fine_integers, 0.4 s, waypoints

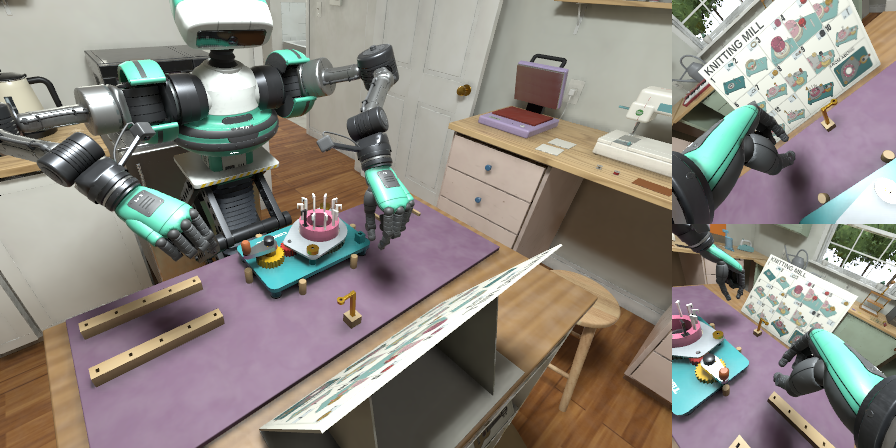R 513 -261 180, 5 40 -91, 92 35 20, 3, tips 15 34 124, 16 60 125, 6 43 74, -10 40 66, -21 39 59. L 635 28 148, 5 -11 -99, -99 14 -6, 8, tips 15 -30 124, 15 -63 125, 6 -44 75, -10 -40 66, -22 -39 60. Base. Camera 1005 -380 558, -64 52 -57, 61 79 4
51287,-26149,18048,-16004,-24222,-5450,264,1506,3418,12418,1593,6032,12501,647,4332,7417,-962,4009,6569,-2104,3895,5943,63491,2782,14805,20337,-23398,1724,804,1493,-3028,12433,1521,-6281,12528,628,-4382,7466,-984,-4042,6602,-2154,-3941,5963,0,0,0

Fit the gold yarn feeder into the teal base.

52194,-32284,17907,-14502,-24321,-5884,272,1521,3427,12419,1576,6077,12507,644,4323,7416,-965,4012,6520,-2081,3885,5942,67622,-5054,13680,22179,-22621,-46,815,1499,-3031,12480,1485,-6334,12534,618,-4384,7454,-961,-3995,6629,-2104,-3875,5992,-4,-3,0
